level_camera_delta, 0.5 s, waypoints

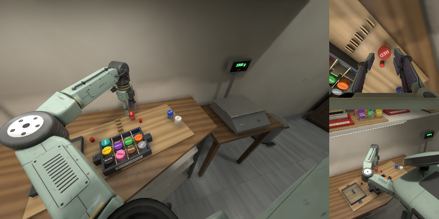R -213 431 520, 0 100 1, 28 -1 96, 50. Base. Camera 1350, 0 64 77, 100 0 0

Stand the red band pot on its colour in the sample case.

R501521500499500500500
